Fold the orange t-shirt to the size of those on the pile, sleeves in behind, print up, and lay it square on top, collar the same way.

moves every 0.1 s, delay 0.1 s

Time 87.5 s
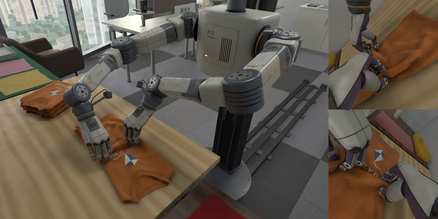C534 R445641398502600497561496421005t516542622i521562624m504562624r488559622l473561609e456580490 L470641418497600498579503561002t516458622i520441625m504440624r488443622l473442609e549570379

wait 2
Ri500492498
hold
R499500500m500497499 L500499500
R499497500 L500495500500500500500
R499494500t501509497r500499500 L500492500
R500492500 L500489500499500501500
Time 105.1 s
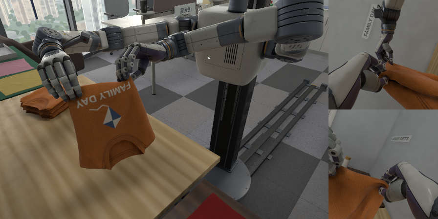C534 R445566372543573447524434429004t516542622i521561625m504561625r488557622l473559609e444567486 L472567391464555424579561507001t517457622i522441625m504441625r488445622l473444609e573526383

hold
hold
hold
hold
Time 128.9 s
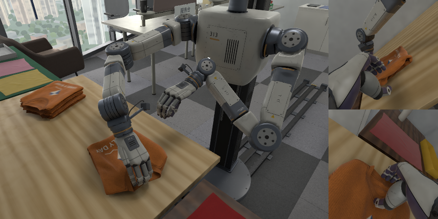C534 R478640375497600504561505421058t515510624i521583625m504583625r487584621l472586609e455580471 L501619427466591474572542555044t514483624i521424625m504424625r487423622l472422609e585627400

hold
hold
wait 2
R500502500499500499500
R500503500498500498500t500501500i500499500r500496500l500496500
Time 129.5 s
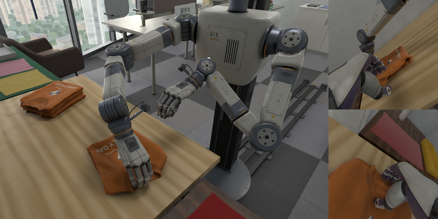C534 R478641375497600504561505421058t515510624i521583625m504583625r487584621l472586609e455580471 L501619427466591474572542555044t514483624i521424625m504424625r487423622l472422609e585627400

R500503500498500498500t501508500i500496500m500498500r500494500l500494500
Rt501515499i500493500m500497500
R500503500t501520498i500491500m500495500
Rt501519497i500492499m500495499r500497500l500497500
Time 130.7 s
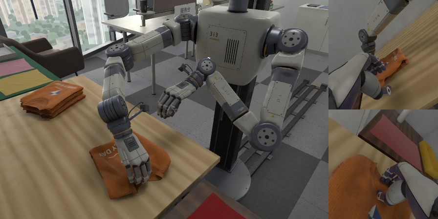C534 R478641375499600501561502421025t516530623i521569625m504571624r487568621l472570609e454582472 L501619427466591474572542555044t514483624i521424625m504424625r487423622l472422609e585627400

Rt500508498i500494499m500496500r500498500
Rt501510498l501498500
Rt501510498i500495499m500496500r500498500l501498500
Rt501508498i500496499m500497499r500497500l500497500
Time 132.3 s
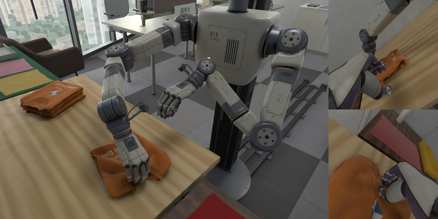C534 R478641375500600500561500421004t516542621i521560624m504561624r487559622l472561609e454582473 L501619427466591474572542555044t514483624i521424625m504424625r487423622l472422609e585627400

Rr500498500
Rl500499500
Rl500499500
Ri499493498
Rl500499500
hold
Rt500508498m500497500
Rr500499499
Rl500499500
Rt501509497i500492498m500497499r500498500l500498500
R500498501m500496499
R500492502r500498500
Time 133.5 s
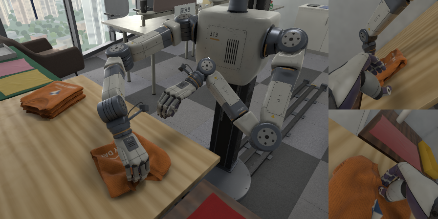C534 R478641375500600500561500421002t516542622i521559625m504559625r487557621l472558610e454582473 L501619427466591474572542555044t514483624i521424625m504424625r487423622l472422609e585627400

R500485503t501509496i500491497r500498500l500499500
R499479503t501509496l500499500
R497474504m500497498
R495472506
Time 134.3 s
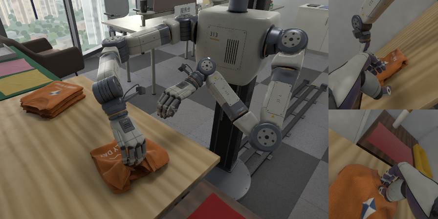C534 R476625379500600500561500421000t516543622i521559625m504558624r487555622l472556610e450574477 L501619427466591474572542555044t514483624i521424625m504424625r487423622l472422609e585627400

R489471514
R487473516
R486474517
R485476518
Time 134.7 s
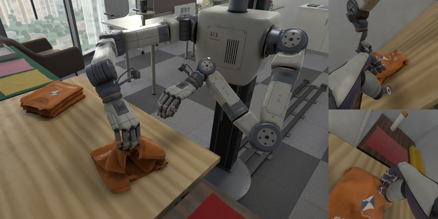C534 R472614384500600500561500421000t516543622i521559625m504558624r487555622l472556610e446569483 L501619427466591474572542555044t514483624i521424625m504424625r487423622l472422609e585627400

R485478519500500499500
R485481519
R485484520499500499500
R485486519498500499500
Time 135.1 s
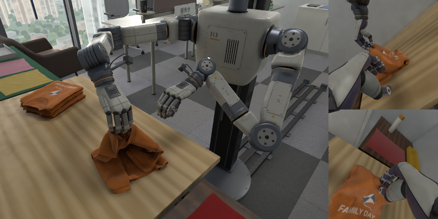C534 R466605392500600500561500421000t516543622i521559625m504558624r487555622l472556610e443566490 L501619427466591474572542555044t514483624i521424625m504424625r487423622l472422609e585627400

R486489518498500498500
R487491515498500498500
R490495512
R493497508
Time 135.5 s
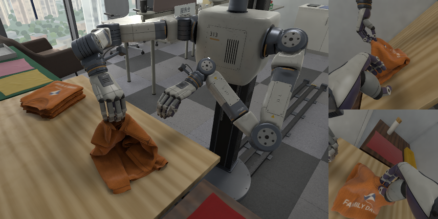C534 R461601398502600497561497421000t516543622i521559625m504558624r487555622l472556610e441565498 L501619427466591474572542555044t514483624i521424625m504424625r487423622l472422609e585627400

R497498504500500499500
hold
hold
hold
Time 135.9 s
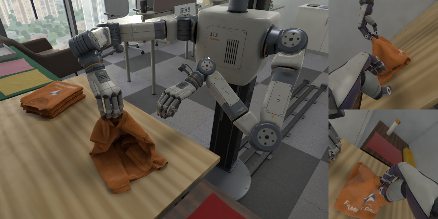C534 R459600401503600496561495421000t516543622i521559625m504558624r487555622l472556610e440565500 L501619427466591474572542555044t514483624i521424625m504424625r487423622l472422609e585627400

hold
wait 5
R496499505499500500500
R492497510
R486496517498500499500
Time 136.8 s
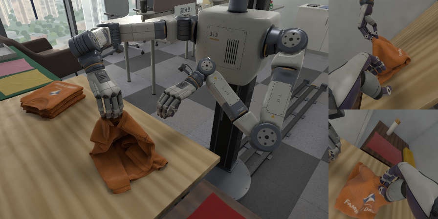C534 R459600401503600496561495421000t516543622i521559625m504558624r487555622l472556610e440565501 L501619427466591474572542555044t514483624i521424625m504424625r487423622l472422609e585627400

R483495522497500498500
R479497527497500497500
R476500530497500497500
R474504533497500497500
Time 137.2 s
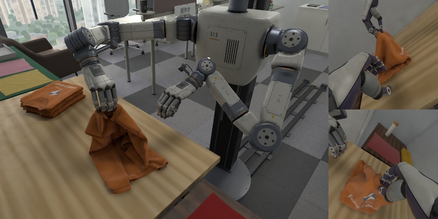C534 R452598409505600492561491421000t516543622i521559625m504558624r487555622l472556610e439566510 L501619427466591474572542555044t514483624i521424625m504424625r487423622l472422609e585627400

R474508534497500497500
R474511533496500497500
R474515533496500496500
R474519531496500496500
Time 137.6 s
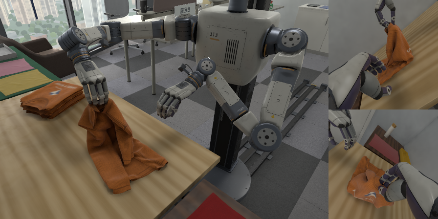C534 R444600420508599489560486421000t516543622i521559625m504558624r487555622l472556610e438569523 L501619427466591474572542555044t514483624i521424625m504424625r487423622l472422609e585627400

R476524530497499497500
R478528528497499497500
R480530526497500497500
R482532523496500497500
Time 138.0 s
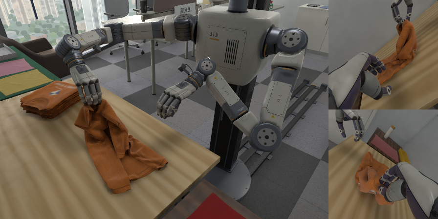C534 R435608432513598483560479423000t516543622i521559625m504558624r487555622l472556610e440572533 L501619427466591474572542555044t514483624i521424625m504424625r487423622l472422609e585627400

R483533521497500497500
R486533518497500497500
R488532515497500498500
R491531512497500498500
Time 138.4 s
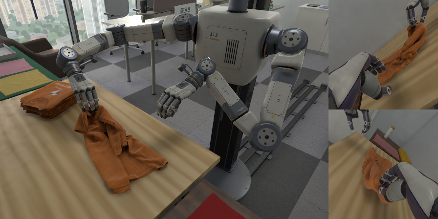C534 R428620441517596479559473424000t516543622i521559625m504558624r487555622l472556610e442576539 L501619427466591474572542555044t514483624i521424625m504424625r487423622l472422609e585627400

R492529510498500498500
R494525508
R494521507499500500500
R494517508499500500500
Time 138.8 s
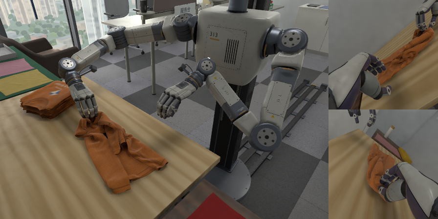C534 R424633446520595475558468425000t516543622i521559625m504558624r487555622l472556610e443580539 L501619427466591474572542555044t514483624i521424625m504424625r487423622l472422609e585627400

R494512508498500499500
R495507506
hold
hold
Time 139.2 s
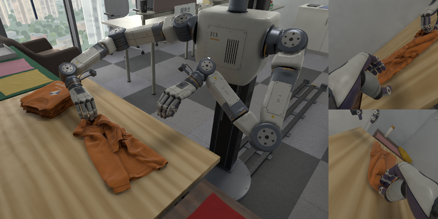C534 R422638449521594473558466426000t516543622i521559625m504558624r487555622l472556610e443582540 L501619427466591474572542555044t514483624i521424625m504424625r487423622l472422609e585627400

hold
R500500501501500500500
R499501502t500509497
R498501503502500501500t500505498i499494498m500499499r500501500l500501500
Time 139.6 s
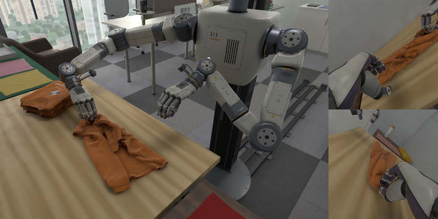C534 R422638449521594474558466425000t516543622i521559625m504558624r487555622l472556610e443582539 L501619427466591474572542555044t514483624i521424625m504424625r487423622l472422609e585627400

R498501503t499495501i499500499m500503500r500506500l500506500
R498500502502500502500t499489503i500504501m500505501r501508500l499508500
R498500502t499486502i500507500m500507501r501509500l501507500
R498500501501500502500t499488502i500507501m500506501r500507500l500507500
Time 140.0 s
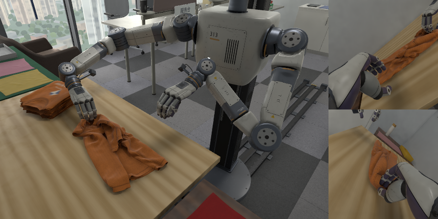C534 R421638450519595476558469425010t515536624i521561625m504561625r487561622l472563610e443582540 L501619427466591474572542555044t514483624i521424625m504424625r487423622l472422609e585627400

R499501502502500501500m500505500r500505500l501506500
R499500502502500501500t500495500i500504500m500505500r500505500l500506500
R499499502502500501500t500496500i500504500m500505500r500505500l500505500
R498497501502500502500t500496500i500505500m500504500r500504500l500504500
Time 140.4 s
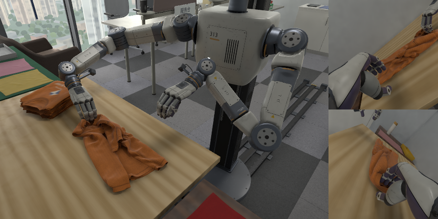C534 R421638451518596478559472424027t515526625i521567625m504568625r488568622l473570610e443581540 L501619427466591474572542555044t514483624i521424625m504424625r487423622l472422609e585627400

R498494500503500502500t500495500i500505500m500504500r500504500l500505500
R498489500503500503500m500503500r500503500
R498485500503500503500t500495500i500504500m500504500r500505500l500505500
R498482500503500503500i500503500m500503500
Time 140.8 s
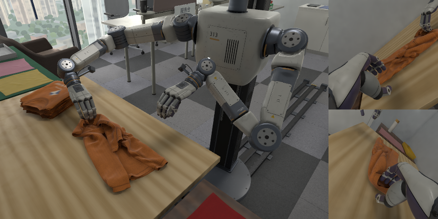C534 R420636451515597481559476423036t515522624i521572625m504572625r488572622l473575610e443580540 L501619427466591474572542555044t514483624i521424625m504424625r487423622l472422609e585627400

R498481499503500502500t500495500i500504500m500505500r500505500l500504500
R498481498503500502500i500503500m500503500e498489499
R498481498503500502500t500496500i500504500m500504500r500503500l500503500
R498482497503500503500
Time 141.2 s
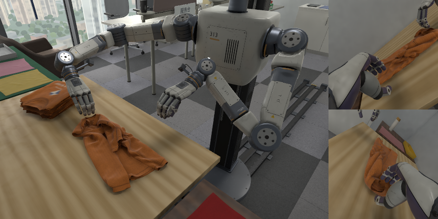C534 R419628451511598485560481422046t515516624i521577625m504577625r488578622l473580610e442576540 L501619427466591474572542555044t514483624i521424625m504424625r487423622l472422609e585627400

R497483496504500503500t500497500i500503500m500503500r500503500l500503500
R496484493504500503500i500502500
R495484491504500503500t501497500i500503500m500503500r500503500l500503500
R494485490504500503500
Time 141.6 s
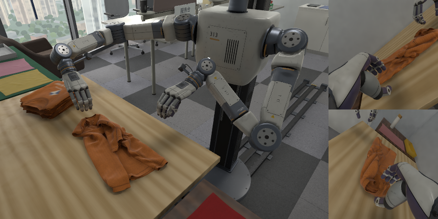C534 R418623450508599489560487421052t514513625i521580625m504580625r488581622l473583610e441573538 L501619427466591474572542555044t514483624i521424625m504424625r487423622l472422609e584627400

R493484488504500503500t500497500i500503500m500503500r500503500l500503500
R492484487504500503500
R491485486504500504500t500497500i500503500m500503500r500503500l500503500
R491485484504500504500
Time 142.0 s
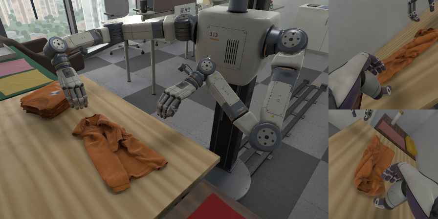C534 R414616445504600495561494421058t515510625i521583625m504584625r487584622l472586610e440572532 L501619427466591474572542555044t514483624i521424625m504424625r487423622l472422609e584627400

R492486484504500503500t500498500
R494490489l500501500
Rl500500499
hold
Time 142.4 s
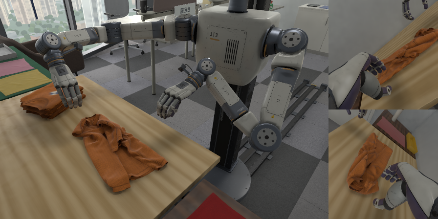C534 R411611440500600500561500421062t515508625i521585625m504585625r487585622l472588610e439569524 L501619427466591474572542555044t514483624i521424625m504424625r487423622l472422609e584627400

hold
Rl500501500
Rl500501500
R500501498500501500500
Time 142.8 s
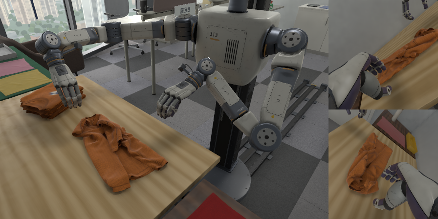C534 R411611440500600500561500421062t515508625i521585625m504585625r487585622l473585610e439569524 L501619427466591474572542555044t514483624i521424625m504424625r487423622l472422609e584627400

R501501495498502500500l499502499
R502500490497504499500
R503500486495505499500
R504499482494507498500l500501500e500500500
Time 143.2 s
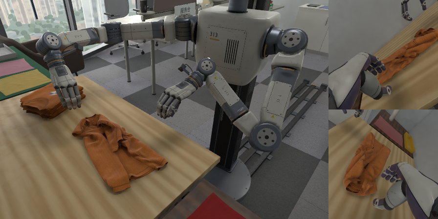C534 R412611438501600497558497419062t515508625i521585625m504585625r487585622l473585610e439570524 L501619427466591474572542555044t514483624i521424625m504424625r487423622l472422609e584627400

R505499478492509497500l500501500e500500501
R505498475491511496500e500500501
R506498472490512495500l500502499e500501500
R506497470488514494500e500501502
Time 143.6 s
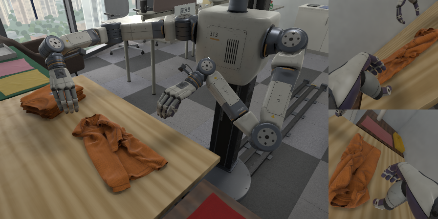C534 R413611428504599487547486413062t515508625i521585625m504585625r487585622l473585610e439570524 L501619427466591474572542555044t514483624i521424625m504424625r487423622l472422609e585627400

R506495467487516492500e501502503
R505493467486517491500l500501500e501503503
R505491467486518489500l500501500e500502500
R503491468485520487500e500502501
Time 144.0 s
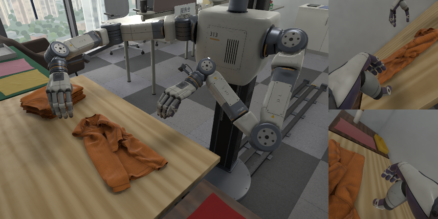C534 R416608415509594468526467409062t515508625i521585625m504585625r487586622l474584611e439571524 L501619427466591474572542555044t514483624i521424625m504424625r487423622l472422609e585627400

R502490469485522485500l499502499
R499490471484523484500l499502499
R497489474484524483500e500505500
R494489477484524482500l500501500e501503502
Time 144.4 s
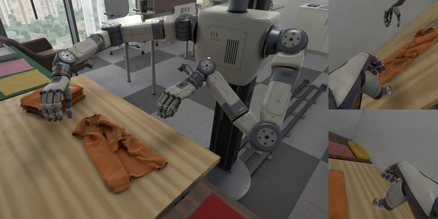C534 R416604402515583447491447415062t515508625i521585625m504585625r487586622l474583611e439572524 L501619427466591474572542555044t514483624i521424625m504424625r487423622l472422609e584627400

R491489481484525481500l500501500e500502499
R488491485484526481500
R486494489485527481500l499502499
R485496493486527482500
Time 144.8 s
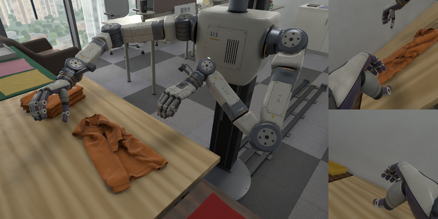C534 R413600395513568428456439434062t515508625i521585625m504585625r487586622l474584611e439573524 L501619427466591474572542555044t514483624i521424625m504424625r487423622l472422609e585627400

R484498497488527482500
R483502501491528484500l500501500
R482505504494529485500l499506498e499494488
R485511507498529487500e499492485
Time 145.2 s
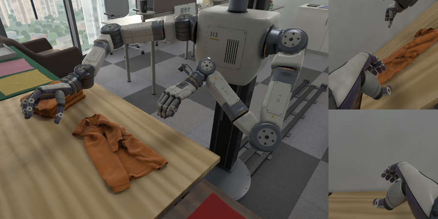C534 R406598393499553415423445467062t515508625i521585625m504585625r487586622l474582611e439573522 L501619427466591474572542555044t514483624i521424625m504424625r487423622l472422609e585627400

R487514510503528488500
R492518514508527489500l500501500
R496521518513526489500e500490482
R501522520517524490500e500485482
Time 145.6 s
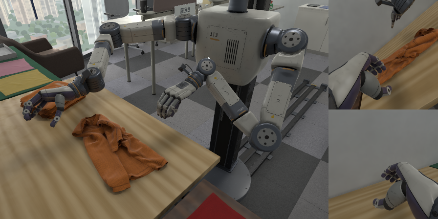C534 R400605398474558423408462502062t515508625i521585625m504585625r487586622l474584611e439571516 L501619427466591474572542555044t514483624i521424625m504424625r487423622l472422609e584627400

R506522523520521491500l499502499e501485479
R511521525522519491500l499502499e501485483
R515519528524516491500e501485482
R517516529524514492500l500501500e501488484
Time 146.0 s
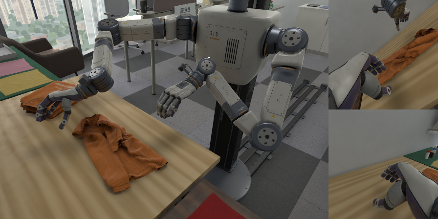C534 R402614409465579449406472520062t515508625i521585625m504585625r487586622l473584611e439566510 L501619427466591474572542555044t514483624i521424625m504424625r487423622l472422609e585626400

R518511529524512492500l500501500e502487485 Le500498500
R519508528523510493500e503487486 Le501499500
R519505526522508493500l499502499e503488486
R517502522519506494500e503488489
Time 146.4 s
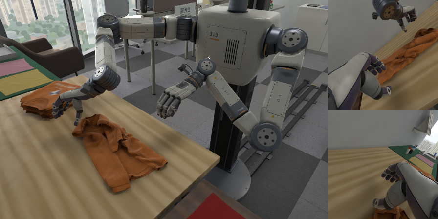C534 R410620421469593481407474526062t515508625i521585625m504585625r487586622l473584611e439561504 L501619427466591474572542555044t514483624i521424625m504424625r487423622l472422609e585627400

R515501519516505494500 Le500500500
R512499516513504496500l500501500
R509498512510503497500l499505498
R507499508507502498500
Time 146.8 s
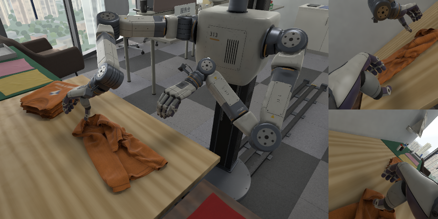C534 R415620429475597500407476528062t515508625i521585625m504585625r487586622l474583611e440557501 L501619427466591474572542555044t514483624i521424625m504424625r487423622l472422609e584627400

hold
Rl500501500
hold
hold
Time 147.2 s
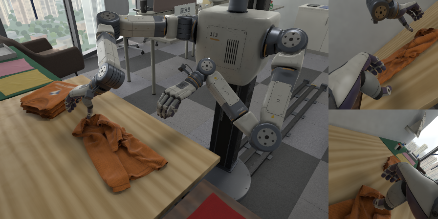C534 R417620431476597507407476528062t515508625i521585625m504585625r487586622l473584611e440557500 L501619427466591474572542555044t514483624i521424625m504424625r487423622l472422609e585627400

R499508500500497500500l499502499
R499516500500495500500l499502499
R499521500500494500500
R499519499500494500500l500501500
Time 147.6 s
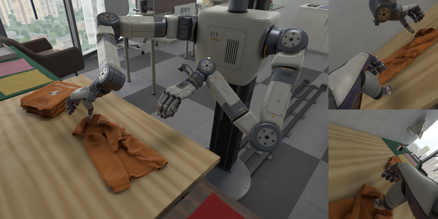C534 R417624431476597506406475524062t515508625i521585625m504585625r487586622l473584611e440558501 L501619427466591474572542555044t514483624i521424625m504424625r487423622l472422609e585627400

R499517499500494500500l500501500
R499515499500494500500l499504499
R499514500
R499514500t500501500i500499500l499503499e500504499
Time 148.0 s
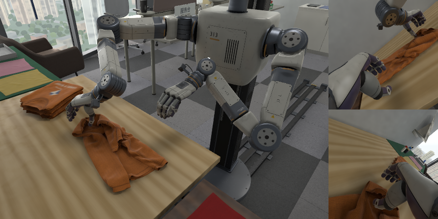C534 R417630431476597504405475517062t515508625i521585625m504585625r487586622l473585611e440561502 L501619427466591474572542555044t514483624i521424625m504424625r487423622l472422609e584627400

R498513500m500499500e501502497
R498511500l500501499
R499509500
R499506500
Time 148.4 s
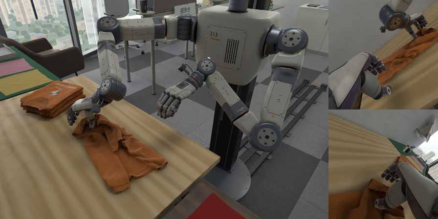C534 R416635431476597504404475516061t515509625i521584625m504585625r487586622l473584611e440562501 L501619427466591474572542555044t514483624i521424625m504424625r487423622l472422609e585627400

hold
hold
R500500500
Rt500502500i500499500m500499500r500493500l499498498
Rt500508500i500496500m500498500
